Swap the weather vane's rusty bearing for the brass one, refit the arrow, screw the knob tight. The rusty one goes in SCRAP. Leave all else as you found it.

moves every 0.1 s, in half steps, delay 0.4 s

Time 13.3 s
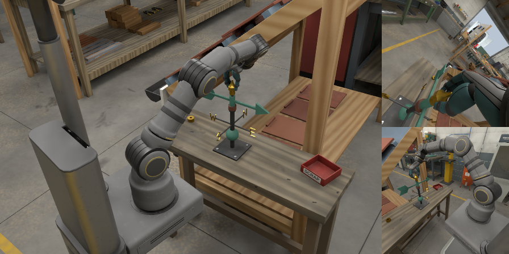C535 R529674562501600500432501573022t514521605i518557605m503555605e498623486

hold
hold
R500500500500500500500
hold
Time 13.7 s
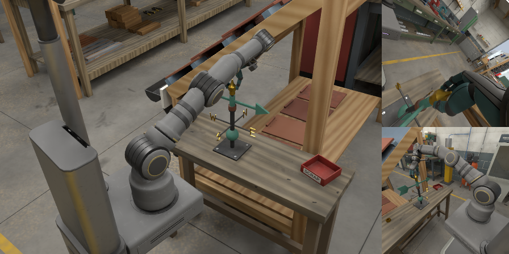C535 R529674562501600501410500543021t515522605i519557605m503554605e502636495

hold
R498500502
R500500500500500500500
hold
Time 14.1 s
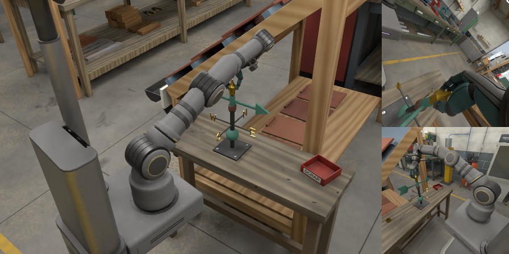C535 R529674562501600501410500543021t514522604i519558605m503555605e502636495

hold
Rt501534484i498480493m501492497
Rt501531487i498482494
R496500502t500515496i499492498m500496499
R494500504496502502500t501500500i501500500m499500500
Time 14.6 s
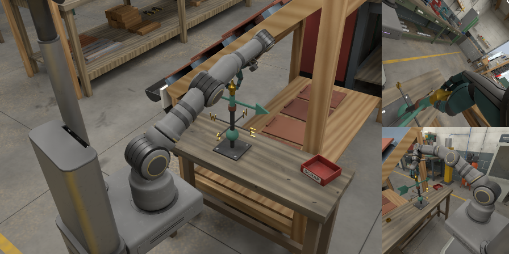C535 R529674562501600502409500543021t514523604i519558605m503555605e502636495

R492500505t500499500i500501500m500501500
R494500504496504502500t500499500i500502500m500502500
R496500502498526502500t500500499i500503500m500503500
R498500500500560502500t500499499i500504500m500504500
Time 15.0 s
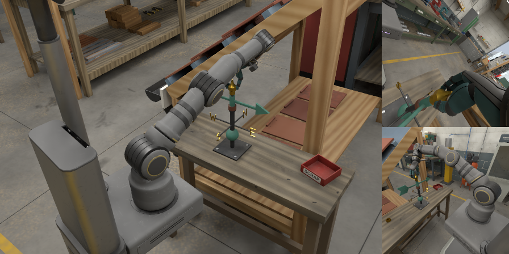C535 R529674562501600502409500543023t514522605i519559605m503556605e502635495

R498500500500590502500t498495499i499507500m500507500
R500500498500614500500i499504500
R500500496500630500500t499497500i499501500
R502500494500642502500t499500500
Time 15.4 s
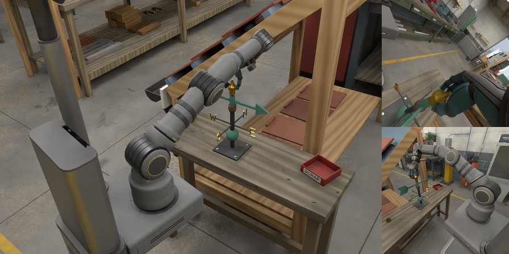C535 R528674563501600500413500550030t515517605i519561605m503558605e502635494

R502500494500644502500t500501500
R502500496502636500500t500502500
R502498498502626498500
R502496498502618498500
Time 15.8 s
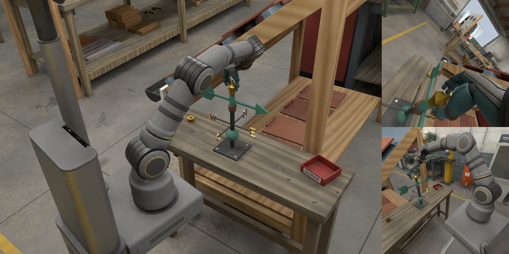C535 R528674563501600500461500592040t513512604i518565605m503564605e494617482

R502496500502614498500
R502498500500612498500
R502498500500620498500
R504498500500632498500
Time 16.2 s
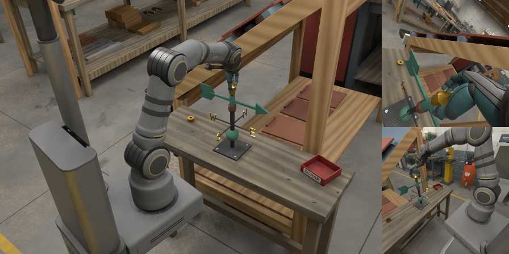C535 R528674562500600499538501592039t512513604i518565605m503564605e477607477

R504498500498642496500
R504496500498646496500t500502500i500498500m501498500
R502498500496646496500t500505500i500495500m501496500
R498498498498640498500m500496500
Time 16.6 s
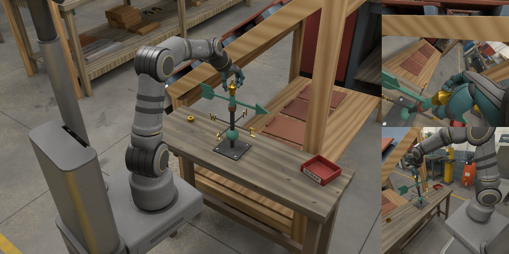C535 R528674562498600500587502549038t512514604i518565605m503564605e469606481

R496502500498602498500t500504500i500495500m500496500
Rt500504500i500495500m500496500
R498500498498518500500i500495500m500496500
Rt500503500i499500500m500501500
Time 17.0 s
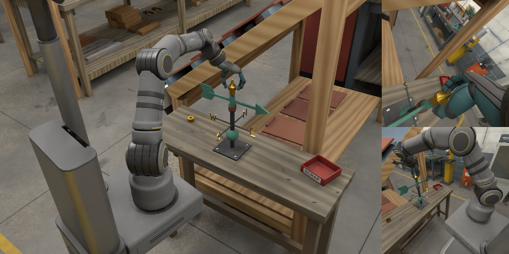C535 R529673562499600501595501467033t513516604i518562605m504562605e467614496

Ri499496499m500499499
R500500498500494500500t501512497i499491497m500496498
R502500498500458500500t502519494i499484495m500493498
R502498500500412500500t502521493i499484495m500493498
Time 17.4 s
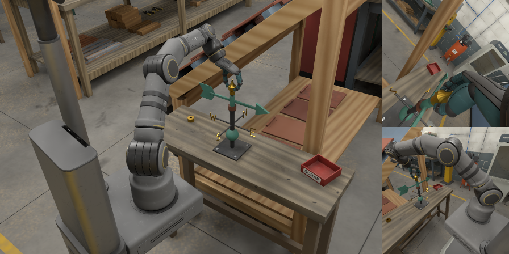C535 R528674562501600501578500437027t513519604i518559606m503558605e470623506

R502498500500376500500t502521493i500484495m500493498
R502498500500360500500
R502498500500356500500t501515496i500488497m501496499
R500498502500356500500t502517495i499488497m501496499
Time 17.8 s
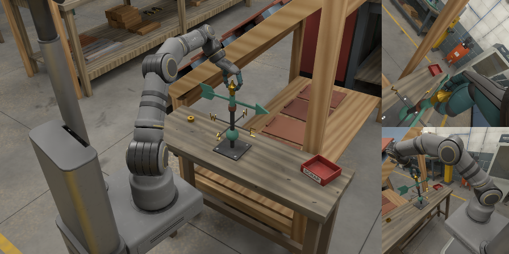C535 R528674562500600500585500447024t513521604i517558605m503557604e469622505

R500498502502364500500t502519494i499486496m501495499
R502498504502374498500t502522493i499484495m500494498
R502498504502384498500t502515496i499488497m500496499
R502498504500386498500t502516496
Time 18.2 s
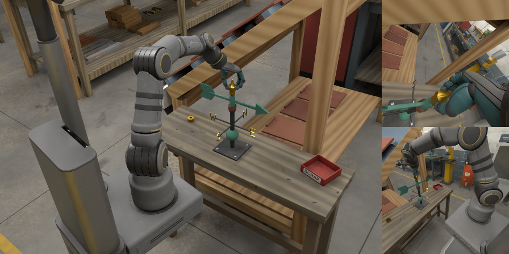C535 R528674562499600500597501524024t512521604i518558605m503557604e466609489

R502498504500384498500t503518495i499487497m501495499
R502500504502374500500t503521493i500486496
R500498506502364502500t503523492m500495498
R498498506502356502500
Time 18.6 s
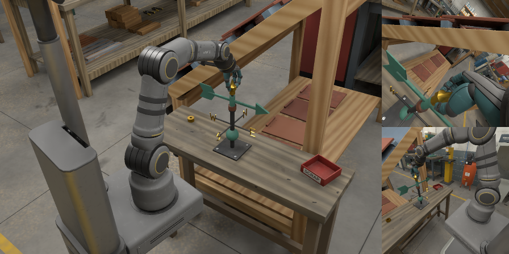C535 R528674562500600499557501582024t512521604i518557605m503557605e471605478

R498498506502354502500
R498498504502364502500
R498500504502378502500t501524492m501498499
R498500502500394500500
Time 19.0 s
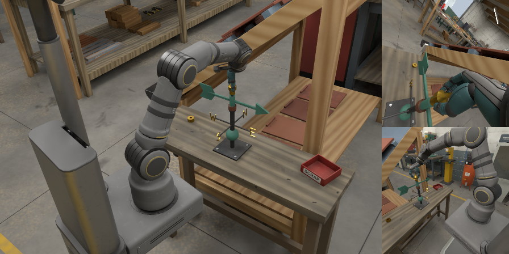C535 R528674562501600499488501599023t513520604i518556605m503555604e483609477

R496500502500426500500
R496500502498460500500
Rt498524492m500498500
hold
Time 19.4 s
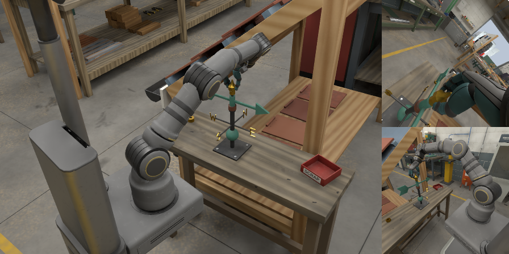C535 R528673562500600501422500563023t515519604i519555605m503554604e499624486

hold
hold
R500500500500500500500
hold
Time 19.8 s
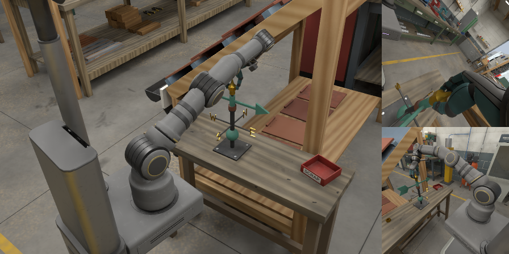C535 R528673562500600501410500543023t515520604i519556605m504555604e502636495

hold
hold
R496500504t498515496i499491497m500498499
R496500504496502500500t499504500i500498500m500499500
R494500504t500499500i500501500m500501500
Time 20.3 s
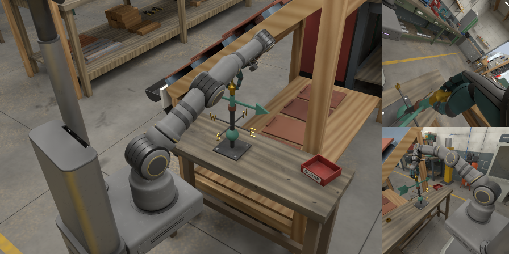C535 R529673562500600502409499542023t515520604i519557605m504555604e503636495

R496500504496508500500t500499500i500502500m500502500
R498500502496536500500t500499499i500502500m500503500
R498502500496568500500t500500499i500503500m500503500
R500500498498598500500t499497499i500506500m500507500
R500500496500620500500t499498500i499505500
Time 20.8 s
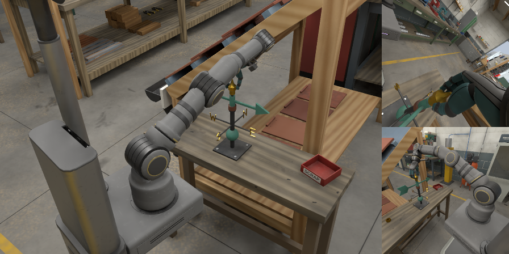C535 R528673563500600502410499543027t515517605i519557605m504555604e503636495

R500500496500634500500m500505501
R502502494500642500500t499501501
R502502494500642500500
R504500496500634500500t500502500
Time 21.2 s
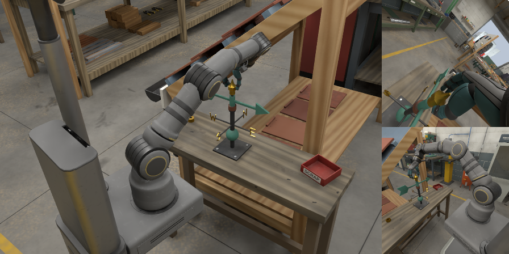C535 R528673563500600500433500574036t513513604i519562605m504561605e500625487

R502498498502624500500
R502498500502616498500
R502498500502612498500
R502498500500614498500
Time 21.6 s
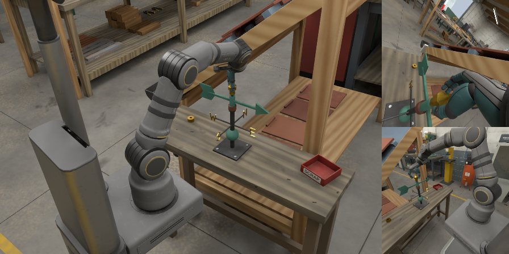C535 R528674562500600499508501600039t512513605i518564605m504564605e484609477

R502498500498624498500
R504498500498634498500
R504496500498642496500
R504496498496646496500t500504500i500496500m500496500
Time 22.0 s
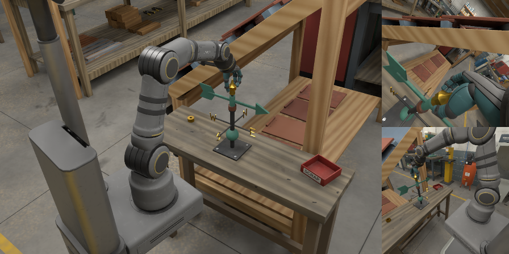C535 R528674562499600500569501572037t513514604i518564605m504564605e472605478

R500498498496646496500t500505500i500495500m500495500
R498500498496632498500i500495500m500495500
R496500500496588498500t500504500i500494500m500495500
Rt500504500i500494500m500495500
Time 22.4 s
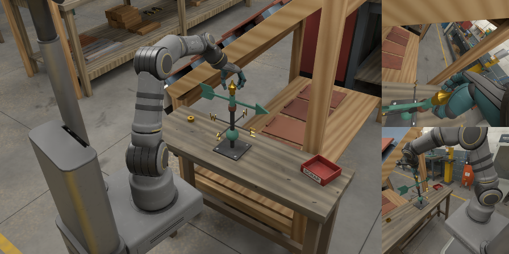C535 R528674562498600501600502503037t513514604i518564605m504564605e467609488

R498500498t500504500i500499500m500499500
Rt500505499i499495499m500497499
Rt501514497i499489497m500494498
R500500498500484500500t502521493i499483494m500491496
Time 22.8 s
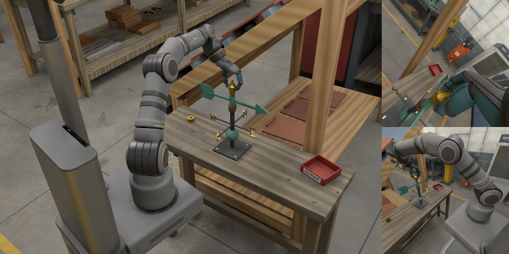C535 R528673562500600501580500440027t513519605i518559606m504559606e469622505

R500500498500444500500t502522492i499483494
R500498498500400500500t501523492i499482494m500491497
R500498500500368500500
R500498500500356500500
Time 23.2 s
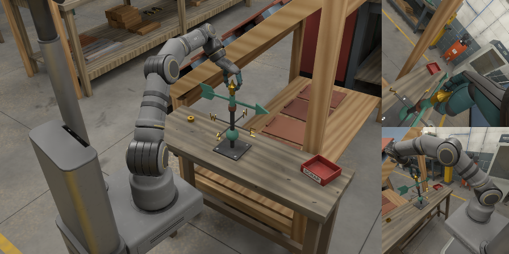C535 R528673562500600500578500437025t513521605i518558606m504558606e470624506

R500500500500352500500i498484495
R500500500500356498500
R500498500500366498500
R502498502502378498500
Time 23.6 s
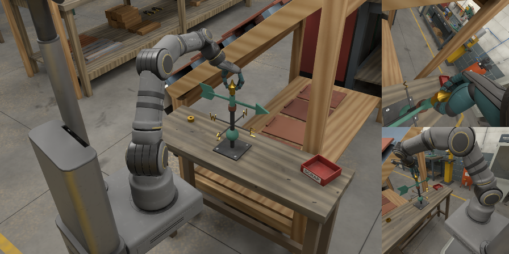C535 R528674562499600500599501487023t513521604i519556605m503557605e467614496

R502498502502384498500
R502498502502386498500
R502500502502382498500
R502498504502372500500
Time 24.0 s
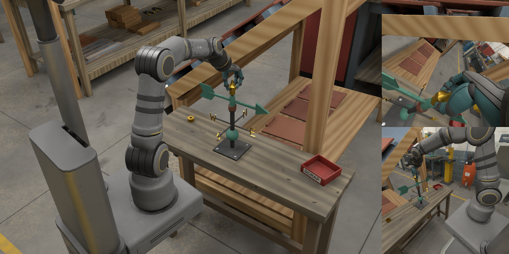C535 R528674562499600499577501563023t512521604i518557605m503557605e469606481

R502498506502362502500
R502498506502356502500
R502498504502356502500
R500498504502368502500i499487496m501495498
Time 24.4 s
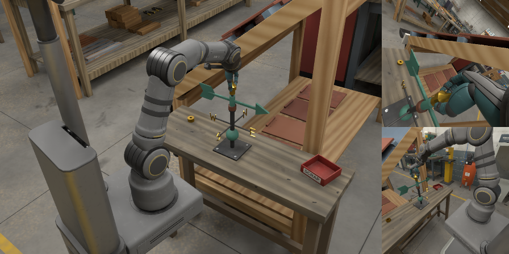C535 R528674562501600499522501598023t512520604i518556605m503556605e477606476

R500498504502382502500
R500500504502404502500
R500500504500438500500
hold
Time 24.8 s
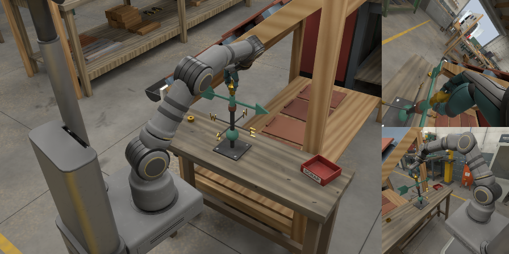C535 R528673562501600499444501583023t514518605i518554605m503554605e494617481

R498500504498488500500t497526492m500497499
hold
Rt496526491i499485495
hold
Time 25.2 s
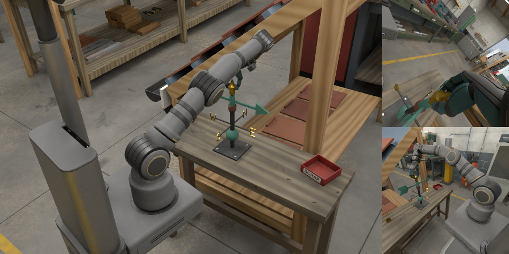C535 R528673562500600501411500545023t516519605i518556606m504554605e502634494

R500500502500500500500
hold
R500500502
hold
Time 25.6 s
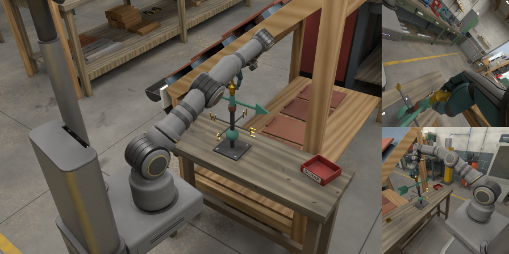C535 R528673562500600500409500542023t516519605i518556606m503554605e503637496

hold
R498500504498502500500t498513497i500492498m500498499
R496500506t501500500i500499500m500499500
R496500506498504500500t500499500i500501500m500501500
R498500504498508500500t500499500i499502500m500502500
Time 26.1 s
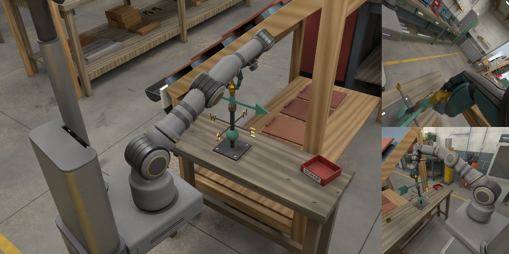C535 R528673562500600501409500542023t515520605i518556606m503555605e503637495

R498500502500536500500t499500500i500503500m500503500
R500500500500566500500t499500500i500503500m500504500
R500500498500594500500t499496499i500507499m500508500
R500500496500616500500t499497499
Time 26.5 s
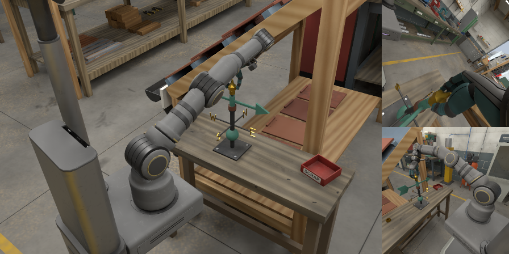C535 R528673563500600501410500543028t515516605i518557606m503555605e502637495

R500500496500632500500t499499499i500504500
R502500494500642500500t499501500
R502500494500642500500t499502500
R502500496502634500500
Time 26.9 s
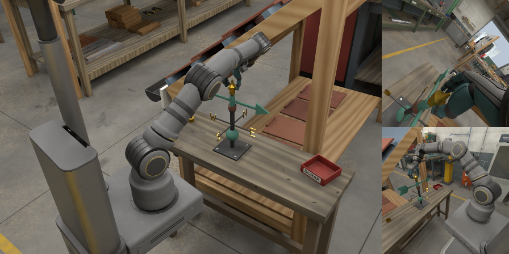C535 R528673563500600500432500573037t514512605i518562605m503562605e500625487

R502498498502624500500
R502498498502616500500
R502498500502612498500
R502498500500614498500
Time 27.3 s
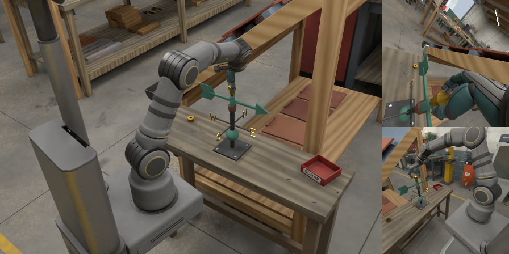C535 R528674562500600499506501600039t513513604i518565606m503564605e484610477

R502498502500624498500
R504498500498634498500
R504498500498642496500
R504498498496644496500t500503500i500496499m500497500
